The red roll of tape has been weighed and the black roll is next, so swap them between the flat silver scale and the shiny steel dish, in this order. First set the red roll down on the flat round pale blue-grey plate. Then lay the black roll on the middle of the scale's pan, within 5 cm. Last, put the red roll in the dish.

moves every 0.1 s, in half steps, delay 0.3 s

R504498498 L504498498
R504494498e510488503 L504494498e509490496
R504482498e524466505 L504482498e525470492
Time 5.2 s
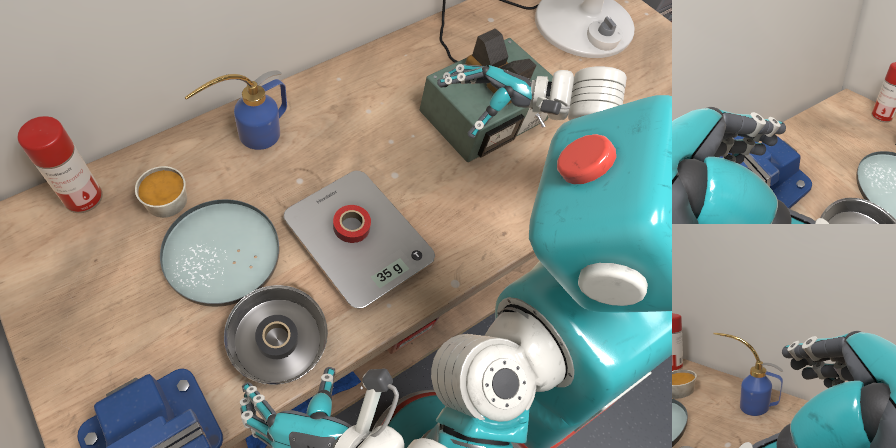C559 R544633375421557477451465580063t510492581i514569582m503570583r492570580l481569568e608663379 L494629284481558579597500523063t510508581i514431582m503430583r492430580l481431568e532655237

R504466498e530446505 L504466498e532450489
R504452498e528432504 L504452498e520440492
R504446498e520430502 L504446498e506440493
R502450499e515438500 L502450499e500448496
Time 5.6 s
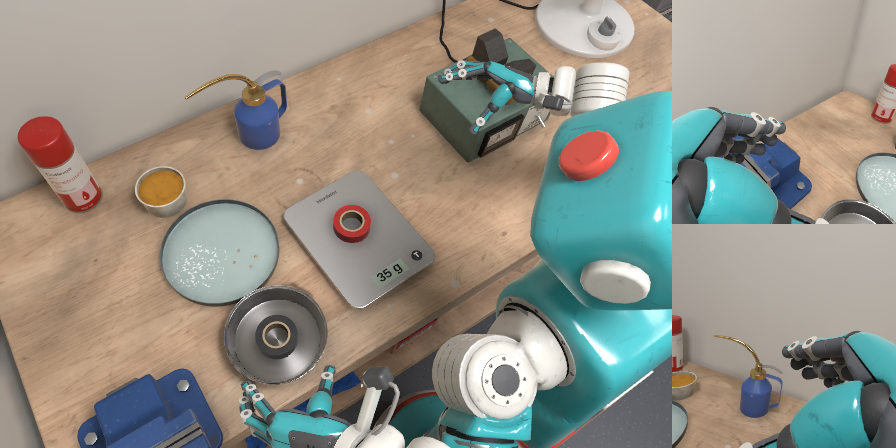C559 R545630374422558477451465580063t510492581i514569582m503570583r492570580l481569568e611660380 L494626284481558579597500523063t510508581i514431582m503430583r492430580l481431568e535652236

R500454500e514442498 L502454499e500452496
R502454499e514444498 L502454499e503452497
R504456498e514446498 L502454499e503452497
R502462499e514452497 L502462499e503460497
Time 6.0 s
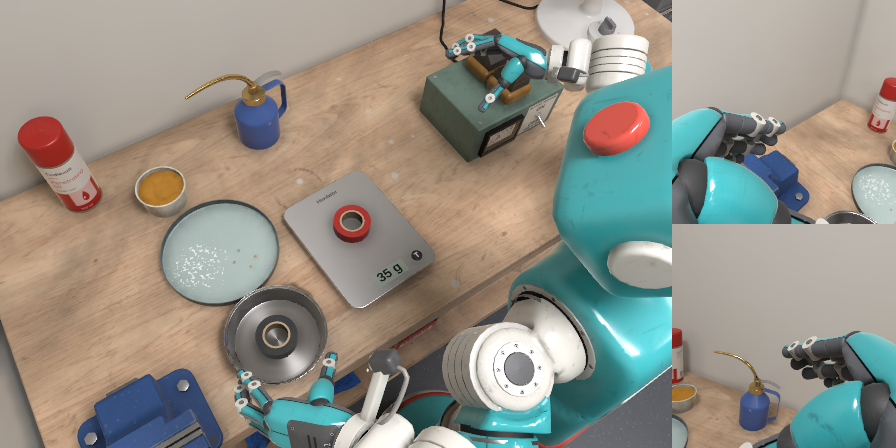C559 R545619375421558477451465580063t510492581i514569582m503570583r492570580l481569568e615646381 L494616284481558579597500523063t510508581i514431582m503430583r492430580l481431568e537639234

R502476499e516462496 L502476499e506472500
Re512480497
hold
hold
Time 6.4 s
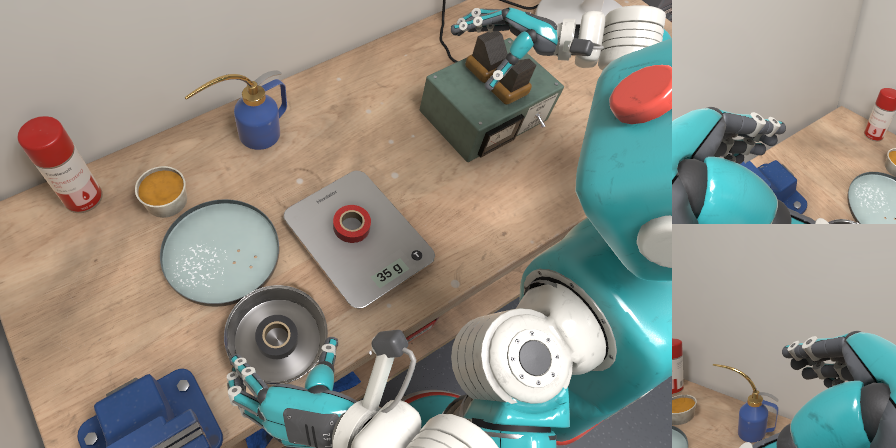C559 R545610375421557477451465580063t510492581i514569582m503570583r492570580l481569568e618634380 L494607284481558579597500523063t510508581i514431582m503430583r492430580l481431568e538629234

hold
hold
Li500499500
Lt500504499i500495498m500497499r500499500
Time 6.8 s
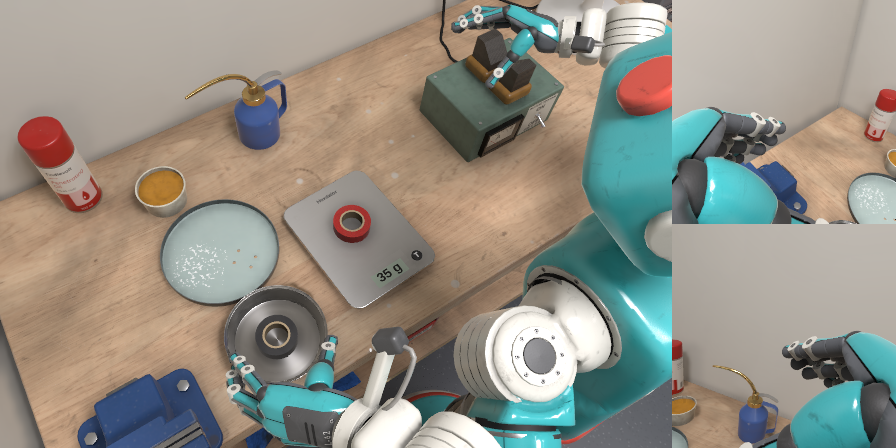C559 R545610375421557477451465580063t510492581i514569582m503570583r492570580l481569568e620632380 L494607285481558579597500523063t510508581i514431582m503430583r492430580l481431568e539628234

Lt500510495i500489494m500492496r500495498l500498498
Lt499514492i500484490m500486492r500489493l499494495
Lt499513490i500485489m500486490r500487492l499489491
Li500491492m500490492r500488491l498488489
Li500495495r500492494
Lt501502498i500498497
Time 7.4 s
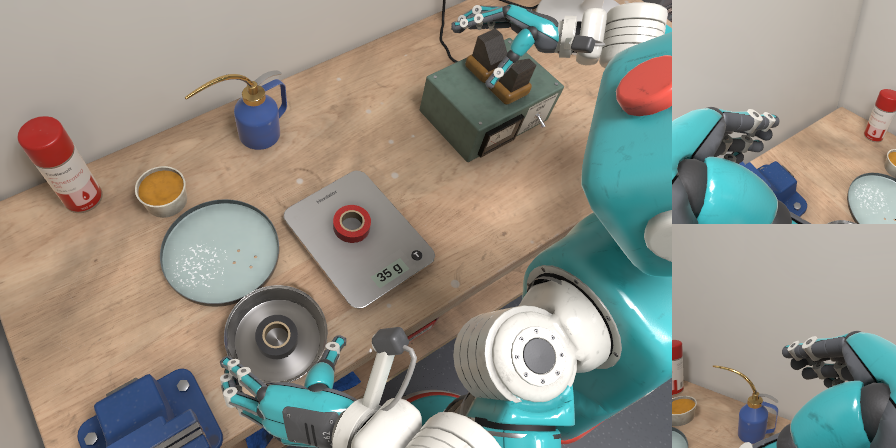C559 R545610375421557477451465580063t510492581i514569582m503570583r492570580l481569568e620632380 L494607284481558579597500523063t510516577i514422578m503423579r492425578l482430567e539628234

Lt501501499i500498497m500499499r500498498l500497497
Li500498497l500498497
Li500498497l500498497
L502498499i500498497
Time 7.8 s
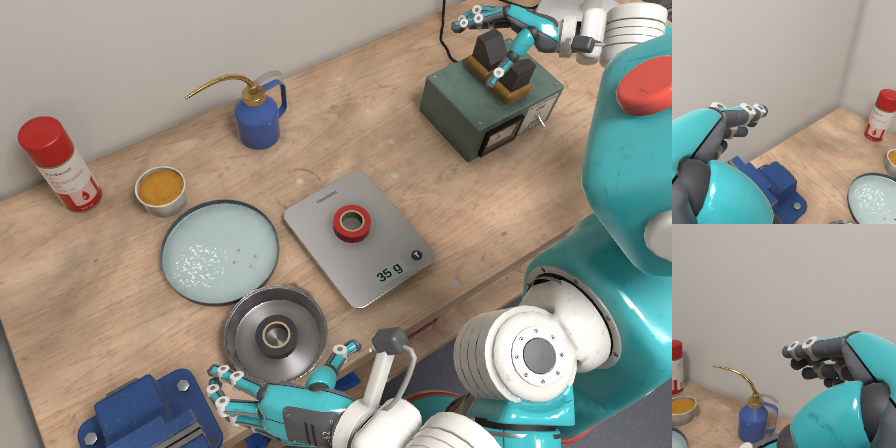C559 R545610375421557477451465580063t510492581i514569582m503570583r492570580l481569568e620632380 L494607284481558579597500523063t509524570i514414573m503413571r492413569l480419557e539628234

L500494504497502503500i500498497
L495490513492504507500i500498497
L489486522489506511500i501498497
L487484531486508512500i501499497e476462499
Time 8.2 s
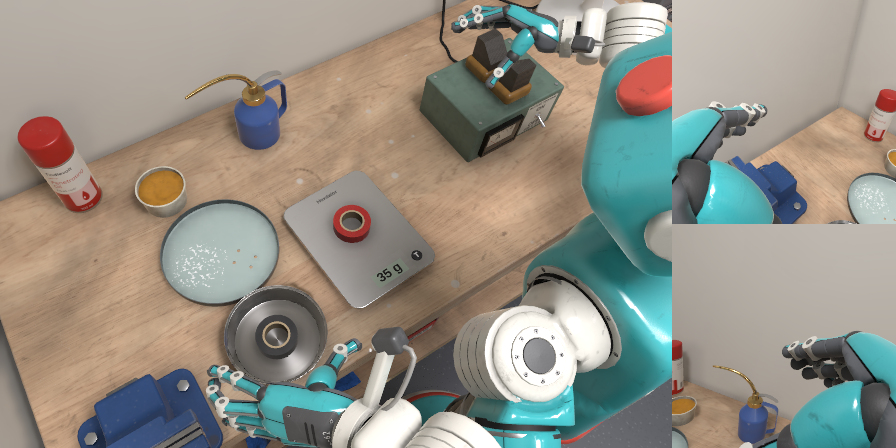C559 R545610375421557477451465580063t510492581i514569582m503570583r492570580l481569568e620632380 L494607284481558579597500523063t510525570i513414573m503412571r492412568l480417554e538628234

L487482542485512515500e467456505
L486482555483518518500e456454509
L486484566482524520500i500499499e449452517
L487492579482528520500e446450522
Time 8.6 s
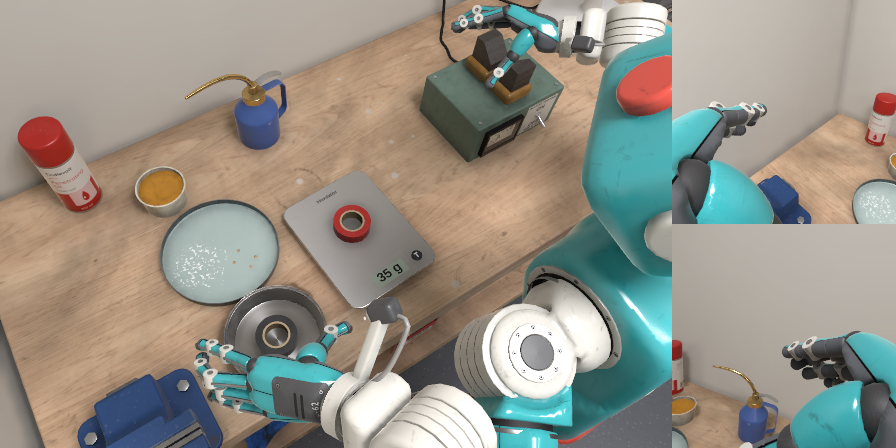C559 R545610375421557477451465580063t510492581i514569582m503570583r492570580l481569568e620632380 L491604289480563575598508519063t510525570i514413572m503412571r492412568l479417554e534623234

L492500592482534520500e436454533
L497510603484538519500e426460546
L502522611487542516500e419476555
L508534615491546515500e418490568
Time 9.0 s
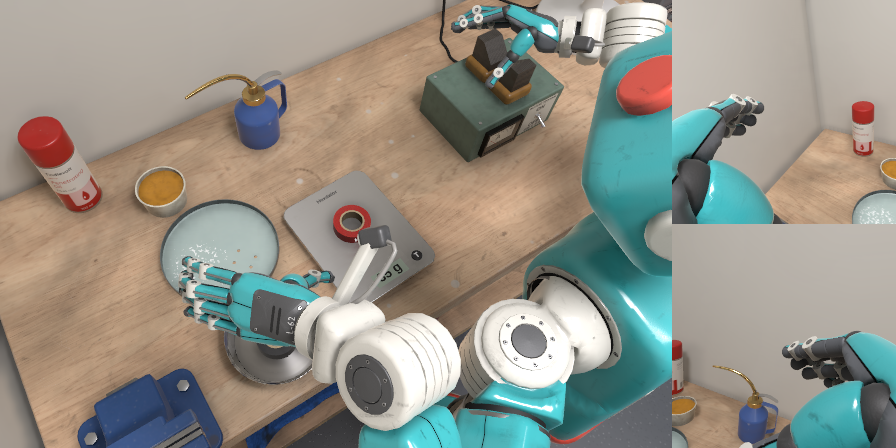C559 R545610375421557477451465580063t510492581i514569582m503570583r492570580l481569568e620632380 L488602303483570570597523500063t510525570i514412570m503412571r492412568l479417554e524612237

L513548616496546510500e417514577
L519558609501544508500e425536580
L525568602506540504500
Re500502500 L531574591510534498500e451580581
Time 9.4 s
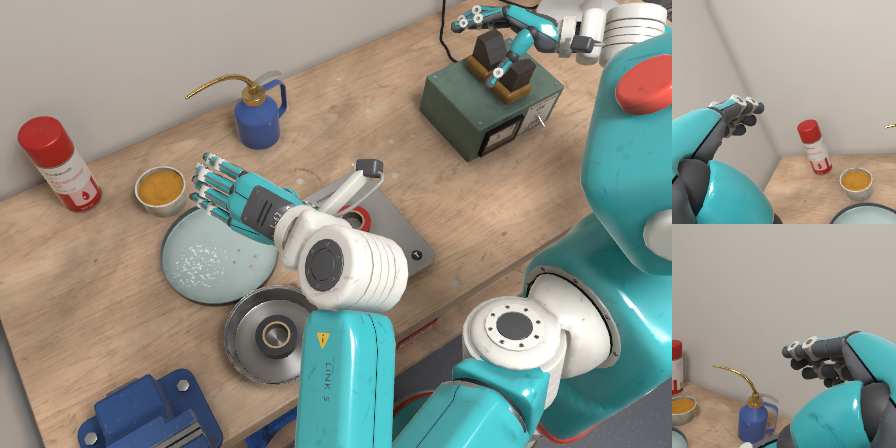C559 R544610375421558477451465580063t510492581i514569582m503570583r492570580l481569568e620632380 L488606327495576565589533468063t510525570i514412570m503412571r492412568l479417554e507607248

L535580581515528494500e471598577
L535586565517520489500e493612561
L536588552518512486500e514618550
L535590538517504482500e535618538
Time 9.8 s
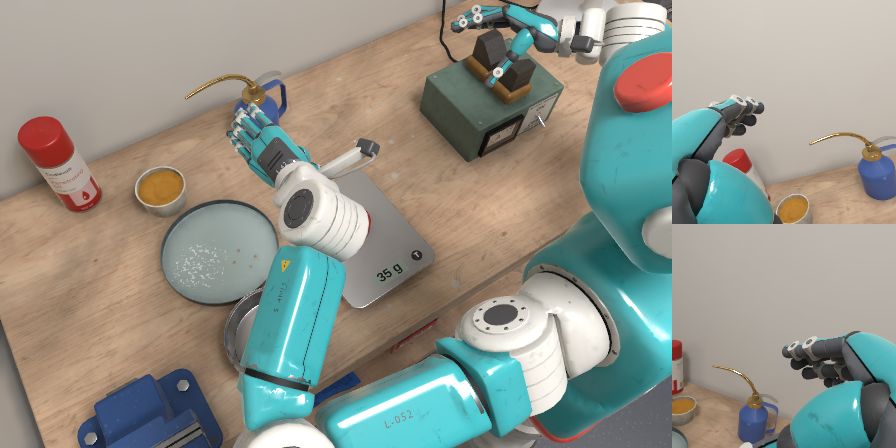C559 R544610375421557477451465580063t510492581i514569582m503570583r492570580l481569568e620631380 L493621350513573567575537445063t510525570i514412570m503412571r492412568l479417554e494618265

L534590525514496481500e553614524
L531590513512490482500e567604511
L527588502508486484500e581590502
L524586490504482483500e588576492
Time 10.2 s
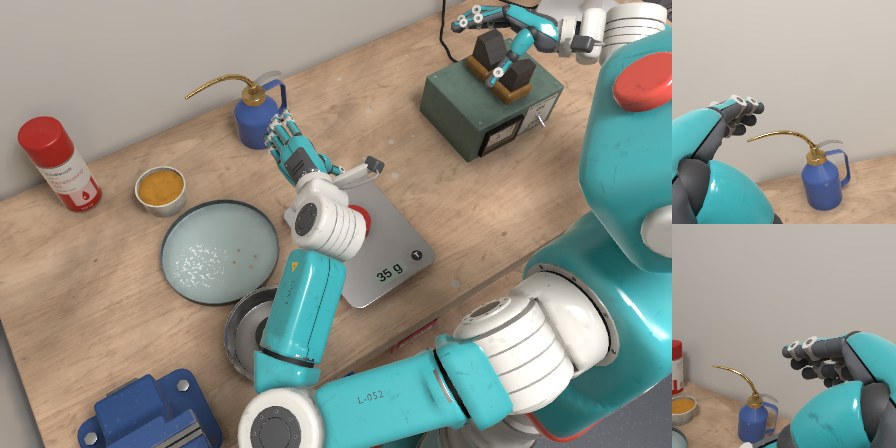C559 R545610375421558477451465580063t510492581i514569582m503570583r492570580l481569568e620631380 L500639362527562573573537442063t510525570i514412570m503412571r492412568l479417554e496642275

L523582482500478485500e590560487
L521578476497478488500e587546486
L519572473494478490500e583532486
L518564469492480490500e575522487
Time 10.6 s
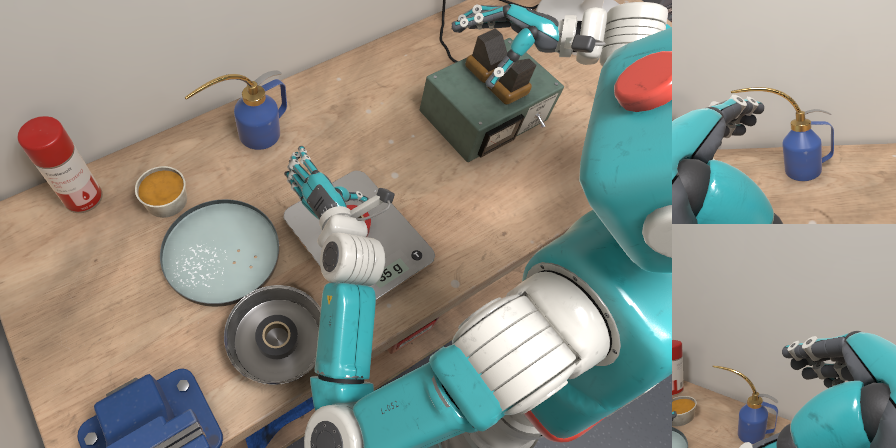C559 R545610375421557477451465580063t510492581i514569582m503570583r492570580l481569568e620631380 L505658363527554580582530452063t510525570i514412570m503412571r492412568l479417554e513662275

L518554469491482493500
L515544472491486495500
L512534476492488497500
L509524481495492498500
